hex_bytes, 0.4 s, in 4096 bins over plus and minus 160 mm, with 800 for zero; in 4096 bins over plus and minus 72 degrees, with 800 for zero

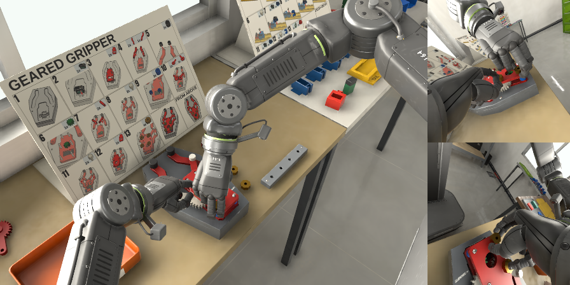R 19 624 431, 1 100 2, -23 2 -97, 22, tips 14 22 104, 20 56 105, 6 57 105, -9 36 47, -18 35 43. L -54 635 427, 32 94 9, -40 22 -89, 0, tips 27 -65 79, 24 -92 102, 4 -33 53, -8 -32 49, -19 -32 46. Base. Camera 701, 1 72 69, 100 -1 0

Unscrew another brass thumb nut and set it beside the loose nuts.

8008067FF7FF7FEB1AB9080080080080080A80080080C8008068068117FC7F380E8037FB800800800800FFF800800800800800800800800800800800800800800800800800800
